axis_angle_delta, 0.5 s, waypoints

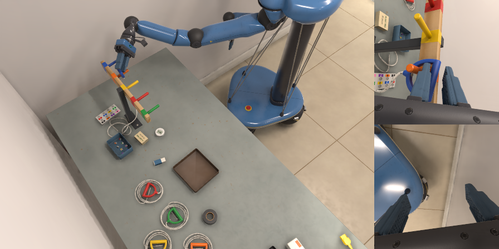R 320 -145 577, 8 2 -100, 91 -41 7, 94. L 714 590 1086, 2 95 -31, 36 29 89, 23. Base. Camera 171 1475 2191, 14 -50 -86, -98 -20 -4

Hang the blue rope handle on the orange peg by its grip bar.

right position: 0.0 0.0 0.0
left position: 0.1 -6.9 3.2; rotation: -0.65 0.76 -0.05 10.1
base: 0.0 0.0 0.0
